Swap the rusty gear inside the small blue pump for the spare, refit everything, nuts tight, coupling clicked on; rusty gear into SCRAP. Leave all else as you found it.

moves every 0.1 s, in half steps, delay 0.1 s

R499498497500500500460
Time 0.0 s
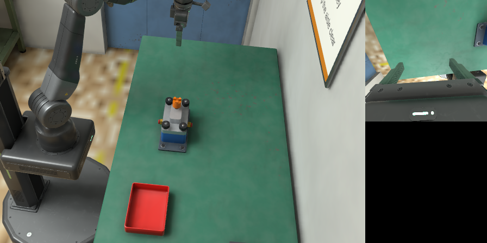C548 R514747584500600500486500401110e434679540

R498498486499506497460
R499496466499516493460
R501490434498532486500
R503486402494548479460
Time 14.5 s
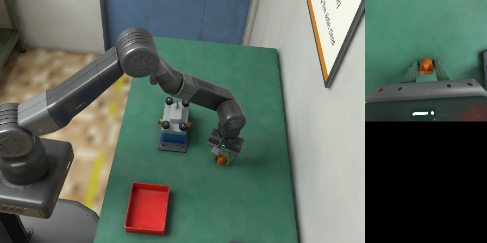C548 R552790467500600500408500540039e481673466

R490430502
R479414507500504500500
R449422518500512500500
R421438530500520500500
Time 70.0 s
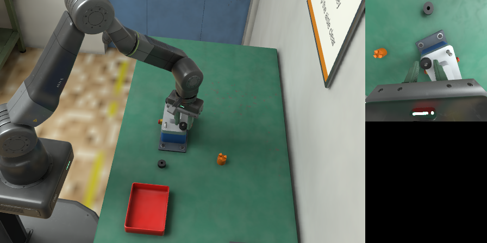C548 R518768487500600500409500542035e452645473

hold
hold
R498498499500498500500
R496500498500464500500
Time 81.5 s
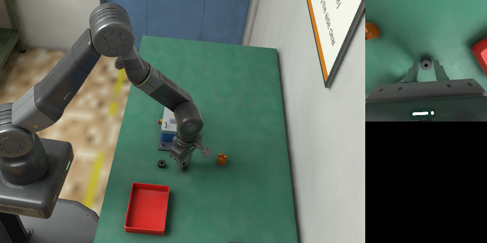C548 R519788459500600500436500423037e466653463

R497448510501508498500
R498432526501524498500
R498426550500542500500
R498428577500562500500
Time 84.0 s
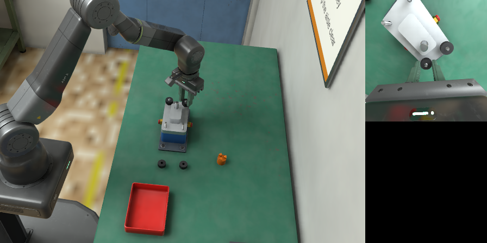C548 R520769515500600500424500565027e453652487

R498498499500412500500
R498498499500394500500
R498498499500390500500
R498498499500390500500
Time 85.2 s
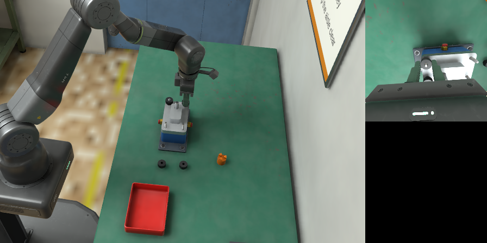C548 R520768516500600501502501400027e453652487

R496498498498390499500
R496498498498390499500
R496498498498388499500
R496498498498388499500
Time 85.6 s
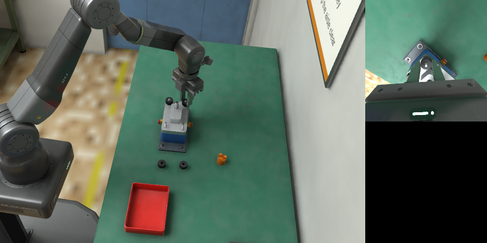C548 R520768516500600501575501434027e453652487

R496498498498390499500
R496498498499390497500
R496498498499390497500
R496498498501390498500
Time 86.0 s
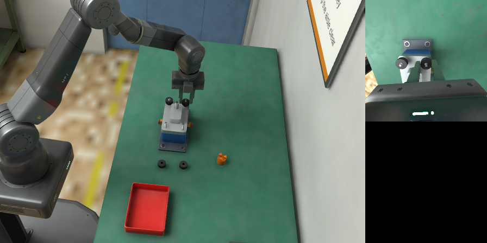C548 R520768516500600500599500512027e453652487

R496498498500390500500
R496498498500390500500
R497498496501388498500
R499498497501388498500
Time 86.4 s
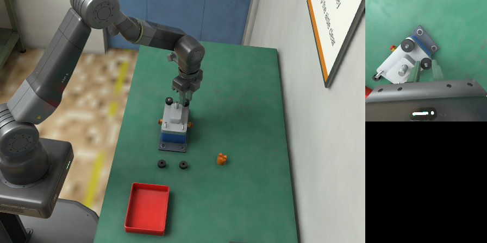C548 R520768516500600500558500581027e453652487

R499498497500390500500
R498498499500390500500
R498498499501396498500
R498498499501436498500
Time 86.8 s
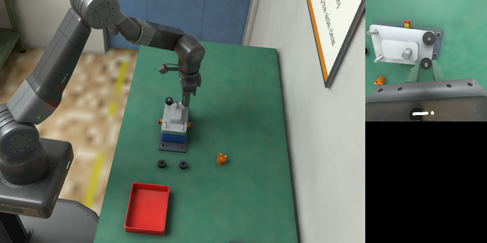C548 R520768516500600500480500598027e453652487

R498498499500476500500
R498498499500496500500
hold
R498498499500500500510
R498498499500500500508
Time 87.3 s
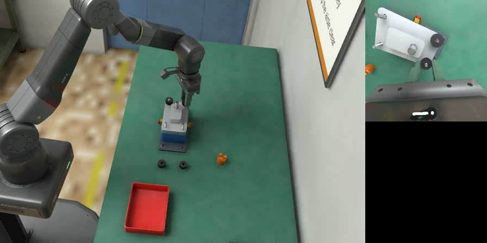C548 R520768515500600500461500592027e453652487

hold
hold
hold
hold
R497496496501508498500
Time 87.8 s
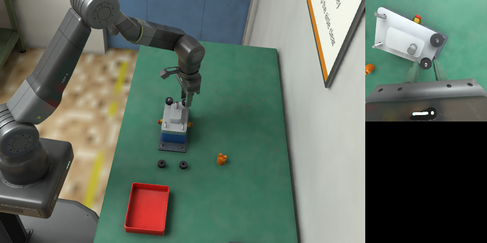C548 R520768516500600500461500592035e453652487

R497488496500546500500
R498482499500588500500
R498486499500606500500
R498494499500610500500
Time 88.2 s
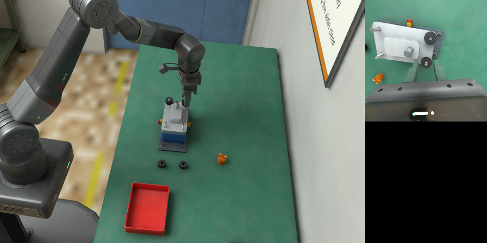C548 R520766516500600500495500600035e452651487

R499498497500610500500
R499498497500610500500
R496498498500610500500
R496498498501610498500
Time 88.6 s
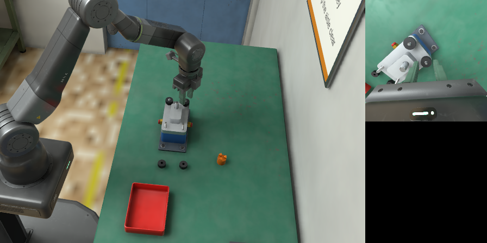C548 R520766515500600500570500571035e452651487

R498498499501610498500
R498498499502612501500
R498498499502612501500
R497498496500610500500
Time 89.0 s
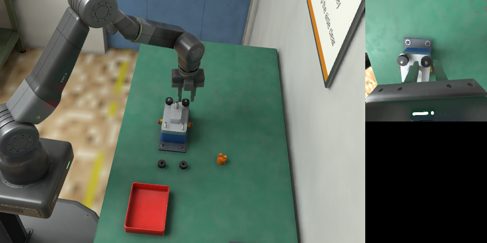C548 R520766516500600500600500496035e452651487

R496498498500610500500
R498498499502610501500
R498498499502610501500
R499498497500610500500
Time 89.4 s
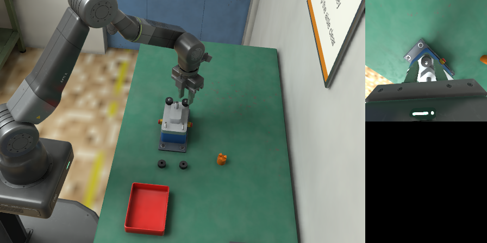C548 R520766516500600500564500423035e452651487

R498498499500610500500
R498498499500610500500
R496498498500610500500
R496498498502610501500
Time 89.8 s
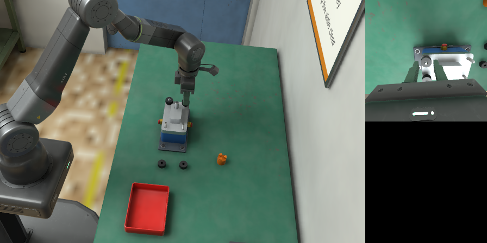C548 R520766516500600500487500401035e452651487

R499498497503610499500
R499498497501610498500
R496498498500610500500
R498498499500610500500
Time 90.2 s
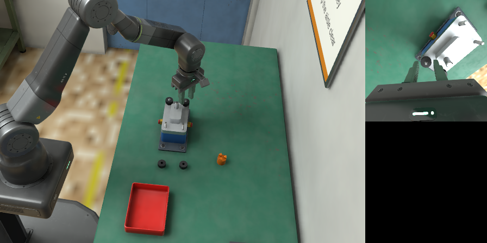C548 R520766515500600500418501443035e452651487

R498502499500610500500
R498508499502610501500
R496510498502610501500
R497510496500604500500
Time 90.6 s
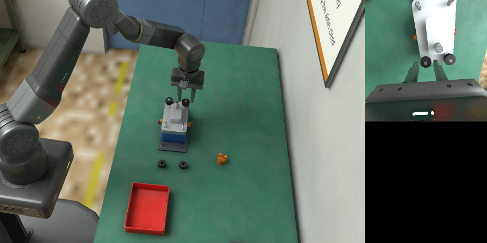C548 R520767516500600500403500522035e452651487

R498504499500564500500
R498500499500522500500
hold
hold
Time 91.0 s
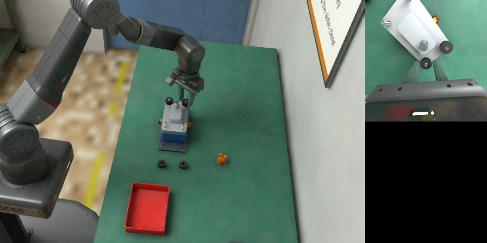C548 R520768516500600500425500566035e453652487

R498498499501500498466
hold
hold
hold
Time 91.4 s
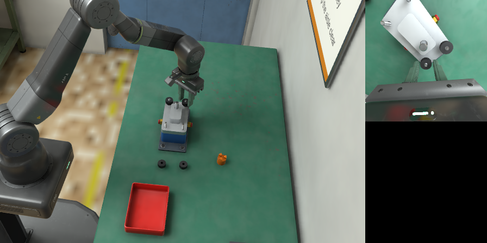C548 R520768516500600501425500566027e453652487

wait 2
R496498498500492500500
R496498498500454500500
R496498498500412500500
R496498498498394499500
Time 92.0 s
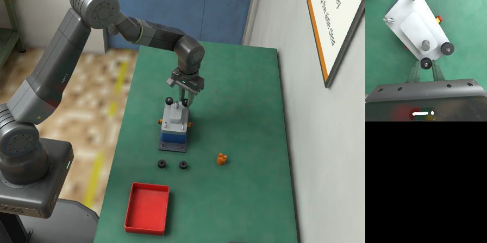C548 R520768516500600501416500555026e453652487

R496498498498390499500
R496498498498388499500
R496498498500388500500
R496498498500390500500
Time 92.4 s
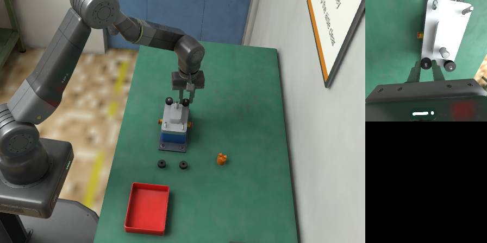C548 R520768516500600500403500477026e453652487

R496498498500390500500
R496498498500388500500
R496498498500388500500
R496498498498390499500
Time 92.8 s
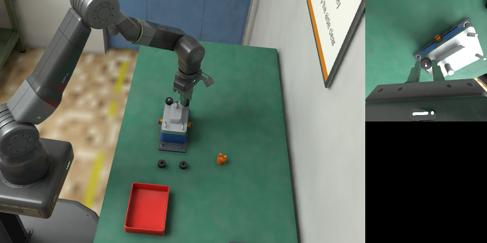C548 R520768516500600501452501412026e453652487

R496498498498390499500
R496498498500388500500
R496498498500388500500
R496498498498390499500
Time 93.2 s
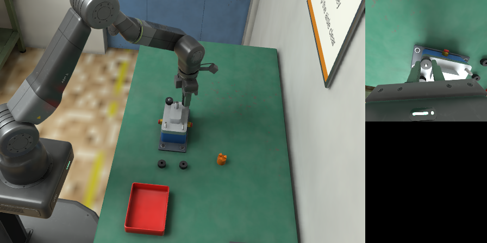C548 R520768516500600501533501405026e453652487

R496498498498390499500
R496498498498390499500
R496498498498390499500
R496498498498390499500
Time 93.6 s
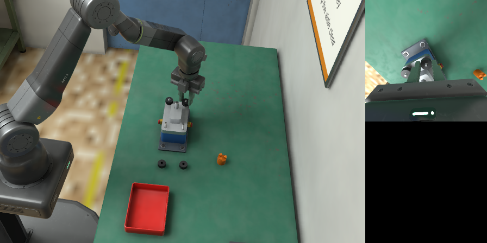C548 R520768516500600501592500461026e453652487

R496498498499390497500
R496498498501390498500
R496498498501388498500
R496498498501388498500
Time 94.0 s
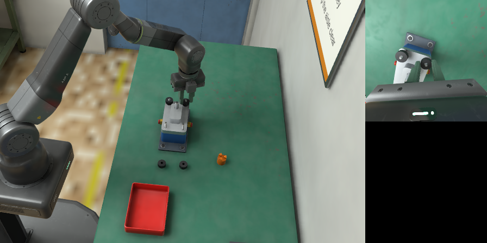C548 R520768516500600500591500541026e453652487

R496498498500390500500
R496498498498390499500
R496498498501390498500
R496498498500388500500
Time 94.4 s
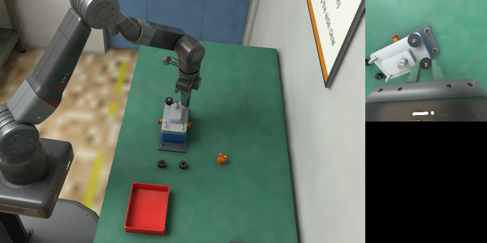C548 R520768516500600500531500595026e453652487

R496498498500396500500
R496498498500436500500
R498498499500478500500
R498498499500496500500
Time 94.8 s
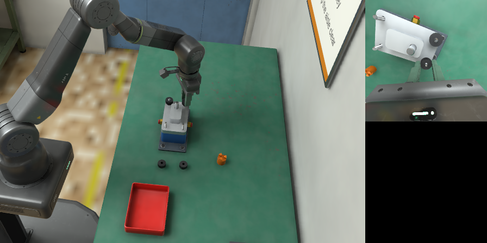C548 R520768516500600500463500593026e453651487

hold
R496498498500500500510
R496498498500500500508
hold
hold
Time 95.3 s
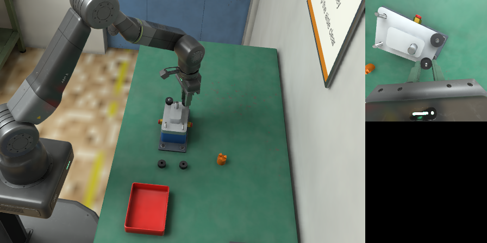C548 R520768516500600501461500592026e453651487

R499496497500508500500
R499490497500546500500
R499482497500588500500
R498486499500608500500
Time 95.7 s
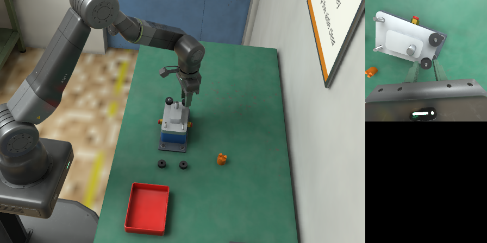C548 R520767515500600500475500597034e452651487

R498494499500610500500
R498498499500610500500
R498498499500610500500
R498498499501610498500
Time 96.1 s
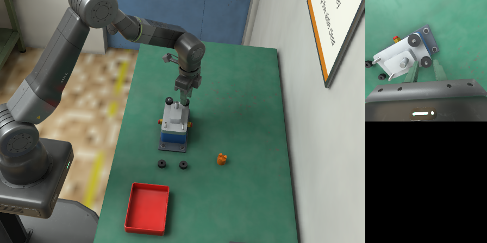C548 R520766516500600500554500584034e452651487

R496498498501610498500
R497498496502610501500
R499498497502610501500
R498498499500610500500
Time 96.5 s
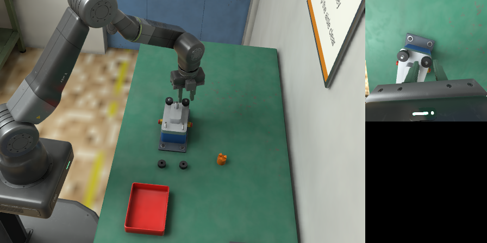C548 R520766516500600501599499517034e452650487

R496498498500610500500
R496498498500610500500
R499498497502612501500
R498498499502610501500
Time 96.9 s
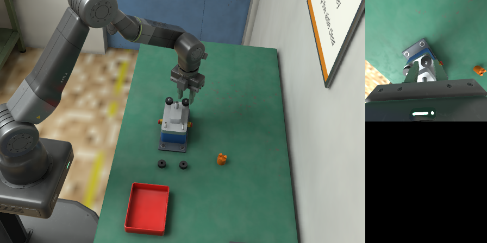C548 R520766515500600500579500439034e452651487

R498498499500610500500
R498498499500610500500
R498498499500610500500
R499498497500610500500
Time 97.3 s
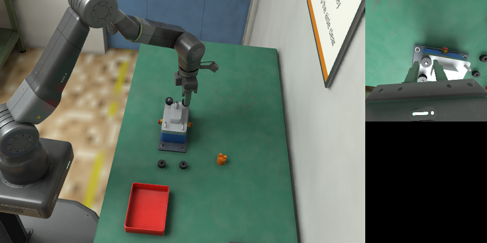C548 R520766516500600500508500400034e452651487

R496498498501610498500
R496498498503610499500
R498498499502610501500
R499498497500612500500
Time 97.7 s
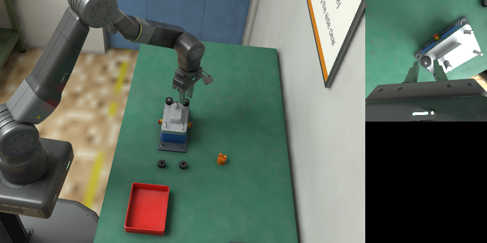C548 R520766516500600500431501427034e452650487

R498500499500610500500
R496502498501610498500
R499506497501610498500
R498508499502610501500
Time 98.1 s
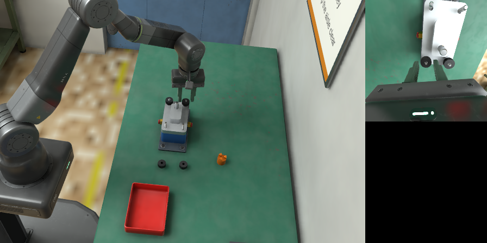C548 R520766516500600500400500502034e452651487

R498508499502604501500
R496506498500564500500
R496500498500522500500
hold
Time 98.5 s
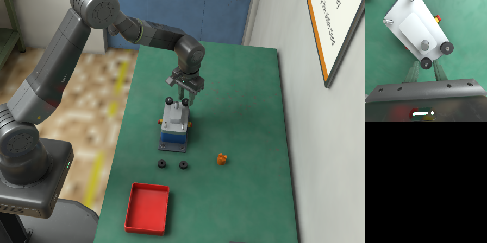C548 R520768516500600500424500565034e453652487

R499498497
hold
hold
R498498499500500500466
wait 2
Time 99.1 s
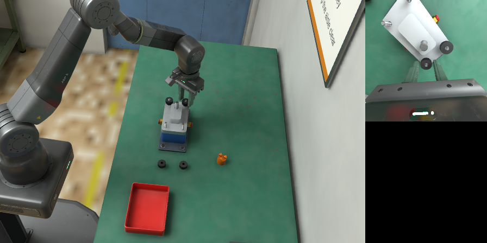C548 R520768515500600500425500566034e453652487

hold
hold
hold
R496498498500476500500
R498498499500430500500
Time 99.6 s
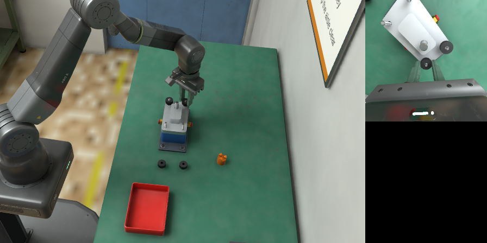C548 R520768516500600500425500566027e453652487

R498498499498400499500
R498498499501392498500
R498498499501390498500
R498498499500390500500
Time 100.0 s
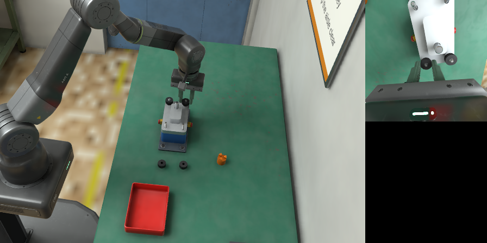C548 R520768516500600500400500508027e453652487

R498498499498390499500
R498498499499388497500
R498498499500388500500
R499498497500388500500
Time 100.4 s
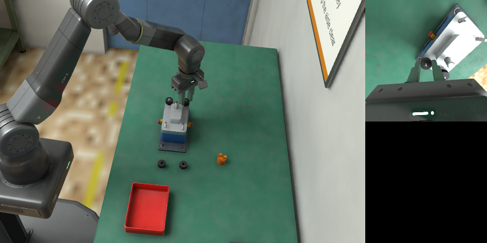C548 R520768516500600500427500432027e453652487

R499498497500390500500
R498498499500390500500
R498498499500388500500
R498498499498390499500
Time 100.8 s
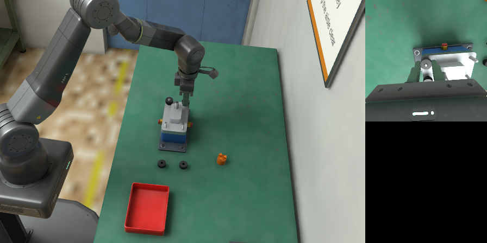C548 R520768516500600500502500400026e453652487

R498498499498390499500
R498498499500390500500
R498498499498390499500
R498498499499390497500
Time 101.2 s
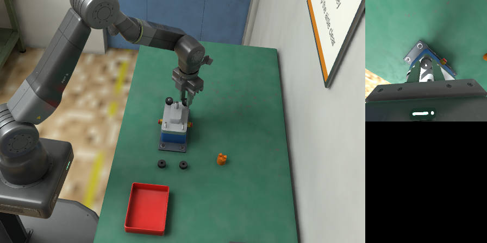C548 R520768515500600500575500434026e453652487

R498498499500390500500
R498498499500388500500
R498498499501388498500
R498498499501390498500
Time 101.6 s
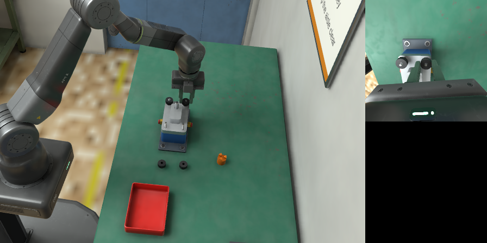C548 R520768515500600500599500512026e453652487

R498498499500390500500
R498498499500390500500
R496498498501388498500
R496498498501390498500
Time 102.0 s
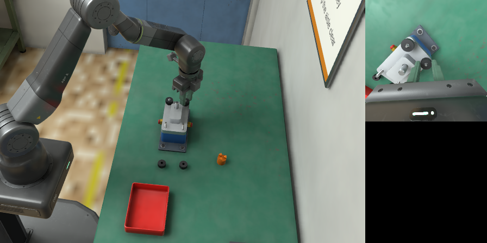C548 R520768516500600500558500581026e453652487

R496498498500390500500
R496498498500388500500
R496498498500414500500
R498498499500458500500
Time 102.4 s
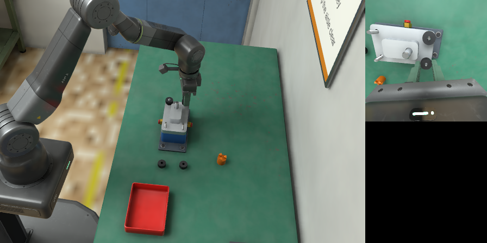C548 R520768516500600500479500598026e453652487

hold
hold
R496498498500500500510
R496498498500500500508
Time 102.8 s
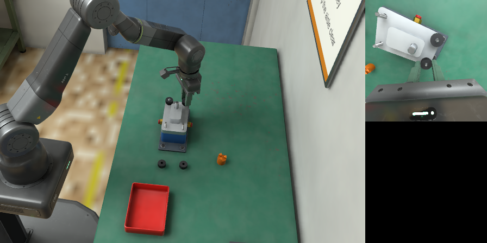C548 R520768516500600500461500592026e453652487

hold
hold
R499496497500508500500
R499490497500546500500
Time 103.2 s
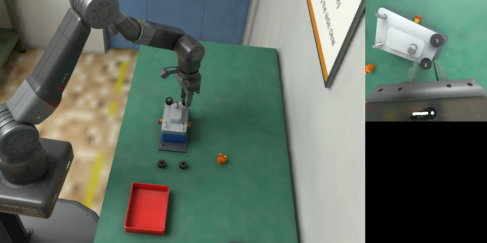C548 R520768516500600500462500592034e453652487

R498484499501588498500
R498488499501608498500
R498494499500610500500
R499498497500610500500
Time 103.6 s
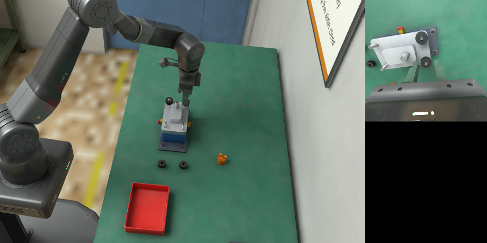C548 R520766516501600500526500597034e452651487

R499498497500610500500
R496498498502610501500
R496498498502610501500
R498498499500610500500
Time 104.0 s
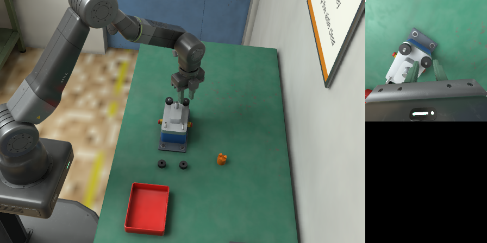C548 R520766516500600500589500546034e452651487

R498498499500610500500
R498498499500610500500
R499498497500610500500
R498498499500610500500
